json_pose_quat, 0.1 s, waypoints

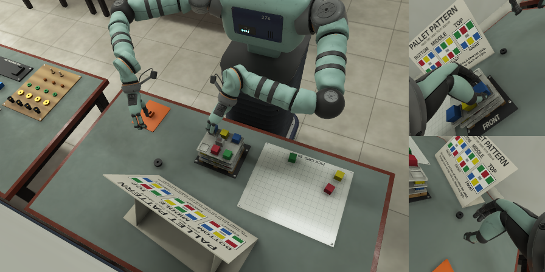R 560 -249 149, -5 14 -99, 94 33 0, 38, tips 12 13 105, 18 64 105, 3 64 105. L 475 -24 115, -1 -21 -98, -100 3 0, 20, tips 12 -22 104, 18 -55 105, 3 -55 105. Base. Camera 1018 314 1008, -46 -32 -83, -44 89 -11
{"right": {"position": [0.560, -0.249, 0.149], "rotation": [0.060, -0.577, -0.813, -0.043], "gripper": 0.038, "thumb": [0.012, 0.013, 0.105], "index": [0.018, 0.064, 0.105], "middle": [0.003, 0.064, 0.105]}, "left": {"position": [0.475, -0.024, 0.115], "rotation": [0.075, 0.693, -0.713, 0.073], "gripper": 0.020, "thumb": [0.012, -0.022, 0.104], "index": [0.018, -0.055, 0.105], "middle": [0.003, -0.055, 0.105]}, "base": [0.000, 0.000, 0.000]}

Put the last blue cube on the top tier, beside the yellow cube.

{"right": {"rotation": [0.061, -0.577, -0.813, -0.047], "gripper": 0.039, "thumb": [0.013, 0.013, 0.105], "index": [0.019, 0.064, 0.105]}, "left": {"position": [0.476, -0.025, 0.108], "rotation": [0.082, 0.692, -0.713, 0.079], "gripper": 0.004, "thumb": [0.014, -0.039, 0.099], "index": [0.017, -0.043, 0.101], "middle": [0.003, -0.051, 0.104]}}
